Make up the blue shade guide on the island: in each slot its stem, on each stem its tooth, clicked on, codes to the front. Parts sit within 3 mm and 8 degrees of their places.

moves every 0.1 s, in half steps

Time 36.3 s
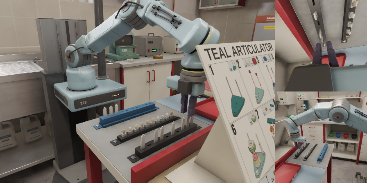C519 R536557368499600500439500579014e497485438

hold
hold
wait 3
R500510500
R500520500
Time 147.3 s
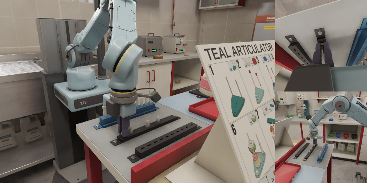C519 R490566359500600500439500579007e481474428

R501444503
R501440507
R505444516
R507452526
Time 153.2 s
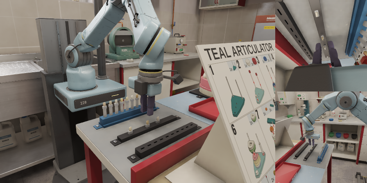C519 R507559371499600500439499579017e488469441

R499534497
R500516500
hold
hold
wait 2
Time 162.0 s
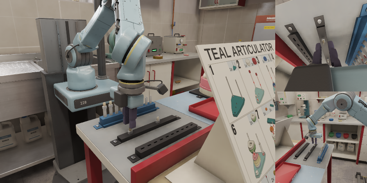C519 R495562361499600499439500579017e482472432

hold
hold
hold
R500510500
R499518502e508510498
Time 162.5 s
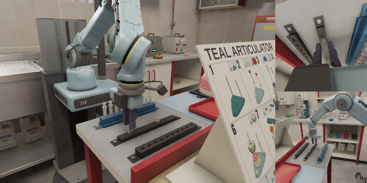C519 R495564361499600500439500579017e483472432

R499524502e509514496
R499522502e507512495
R497518501
R499512502
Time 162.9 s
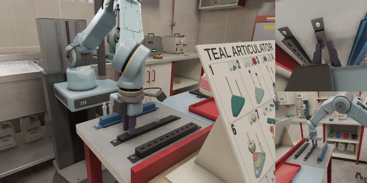C519 R494568362499600500439500579017e484474431

R499506502
hold
hold
R500502500500500500483
hold
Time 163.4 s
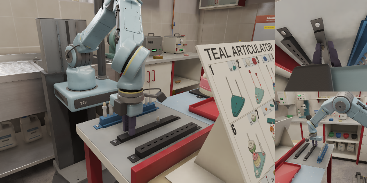C519 R494568362499600499439500579016e484474431

hold
hold
hold
hold
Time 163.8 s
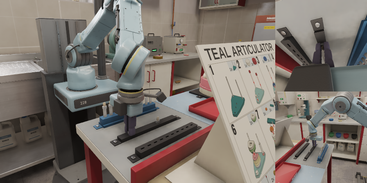C519 R494568362499600499439500579007e484474431

R500482500
R499460502
R502442505
R503438511
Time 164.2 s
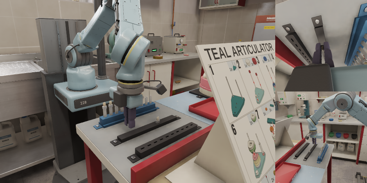C519 R494561362499600499439500579007e483471433

R508442520
R510452532
R513466543
R517478554
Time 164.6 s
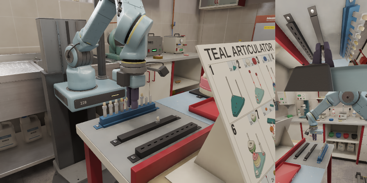C519 R496551368499600499439500579007e481463441

R522488570
R526496584
R527498594
R527500594502500501500
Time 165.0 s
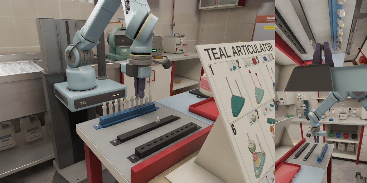C519 R502549386499600499439500579007e482456454

R527500589
R524502578
R517514557
R511526535
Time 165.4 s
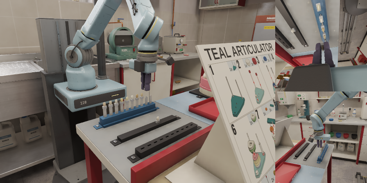C519 R507550403499600500439500579007e483452465

R505530516
R502526505
R500516500
hold
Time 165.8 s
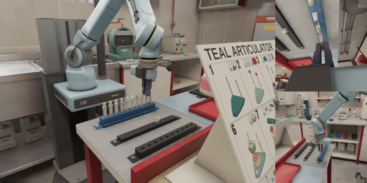C519 R508555405499600500439499579007e485453465

hold
hold
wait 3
R500502500
R500504500
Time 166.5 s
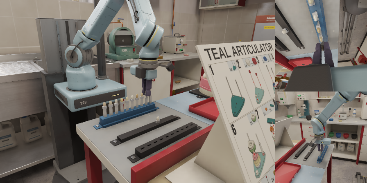C519 R508556405499600500439499579007e485454464

R500506500
R500508500
R500510500
R500510500
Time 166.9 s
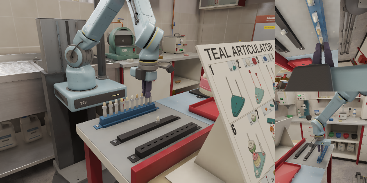C519 R508557405499600500439500579007e485454464

R500510500
R500514500
R500516500
R499514502
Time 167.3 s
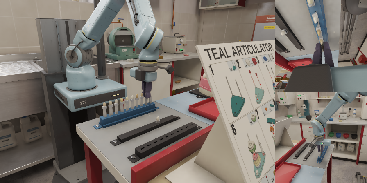C519 R508558405499600500439500579007e485454464

R499508502
R499504502
R500502500
hold
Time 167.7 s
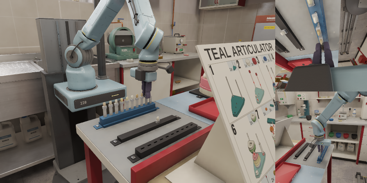C519 R507558405499600500439500579007e485454464

hold
hold
R499502502500500500510
hold
hold
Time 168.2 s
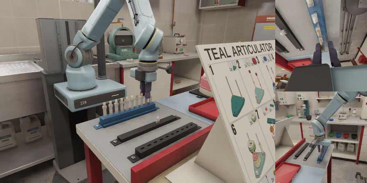C519 R507558405499600500439500579017e485454464

hold
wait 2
R501484498
R503466495
R506458489
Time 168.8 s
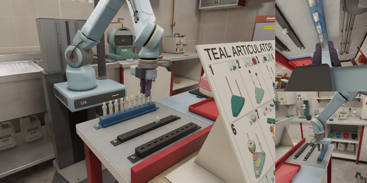C519 R508555405499600500439499579017e484453465

R508462477
R515478449
R521494425
R524504416
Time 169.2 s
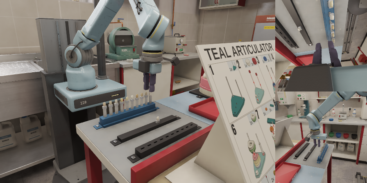C519 R511549395499600500439499579017e485456460

R522506421
R518516437
R515528451499500497500
R509542466
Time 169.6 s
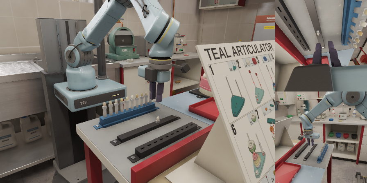C519 R515552380499600500439500579017e489465448

R505550478
R505548491
R502532496
R500516500
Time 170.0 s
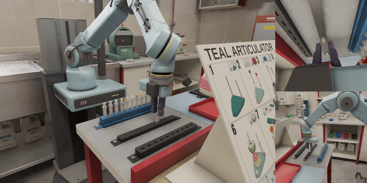C519 R516562377500600500439500579017e492471444

hold
hold
R500500500
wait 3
R500510500
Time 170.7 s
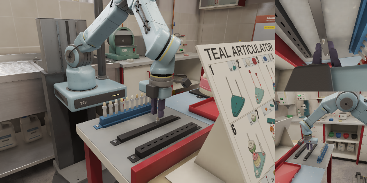C519 R516562377500600500439500579017e492471444

R499518502
R499524502
R499522502
R497518501
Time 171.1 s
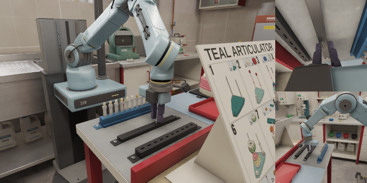C519 R515567377500600500439500579017e493473443

R496512503
R499506502
hold
R500500500500500500483
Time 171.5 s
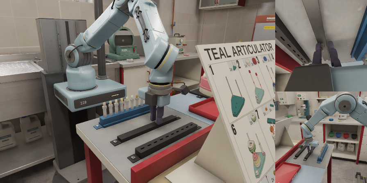C519 R515568378500600500439500580017e493473443

hold
hold
hold
hold
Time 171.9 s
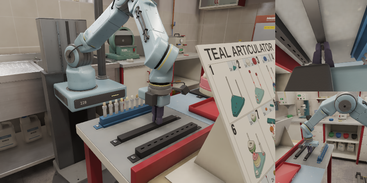C519 R515568378500600500439500580007e493473443

hold
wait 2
R500482500
R500462500
R500446504e493476521
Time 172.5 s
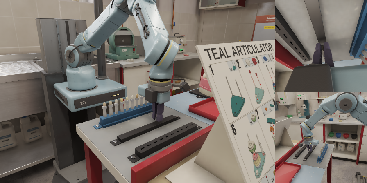C519 R515564378500600500439500580007e492471444

R500440509
R499444520
R498454530
R495466543
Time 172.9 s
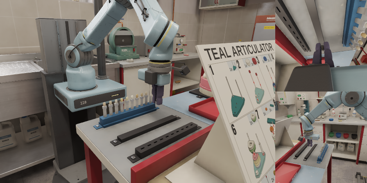C519 R515553382500600499439501579007e489464450

R493476555
R490486570
R490494579
R491498577
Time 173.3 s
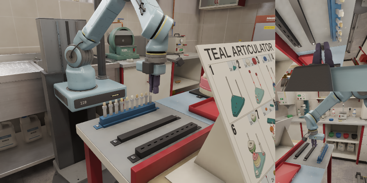C519 R513549396500600499439501580007e486456461

R490502570
R493514551
R496526529
R499530515
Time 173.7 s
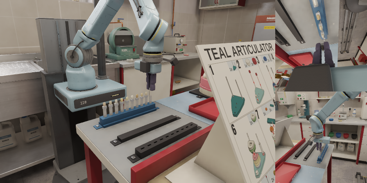C519 R512551407500600499439501580007e485452468

R500526504
R500514500
hold
hold
